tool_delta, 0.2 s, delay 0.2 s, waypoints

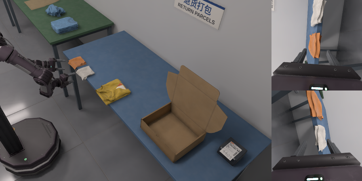R -468 1233 1390, 60 27 75, 31 -95 10, 70. L -575 1226 1543, 88 27 39, -22 96 -17, 70. Base. Camera 2042, 2 70 71, 100 -4 0

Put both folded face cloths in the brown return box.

R506488507492504485500 L502519501508502502500 B500500500
